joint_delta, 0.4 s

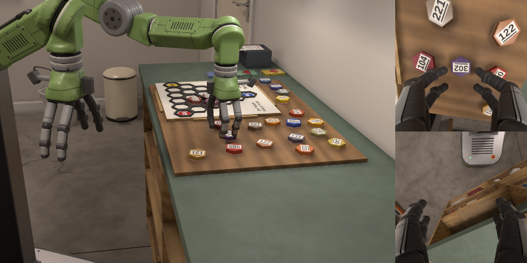R joints 7 -39 76 80 110 159 13, 392 -238 148, 0 0 -100, 0 100 0, 126, tips 18 -74 147, 18 74 147, -18 74 147, -18 -74 147. L joints -6 22 36 35 143 113 -83, 609 145 49, 0 0 -100, 62 -79 0, 51, tips 18 34 147, 18 -33 147, -18 -34 147, -18 34 147. Torso joints 792. Base. Camera 902 -1003 554, -28 87 -40, 95 31 2

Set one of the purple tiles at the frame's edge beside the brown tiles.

R500501500499500500500500 L502510474496514470514493t500497500i500505499m500505499r500495499 B500500500
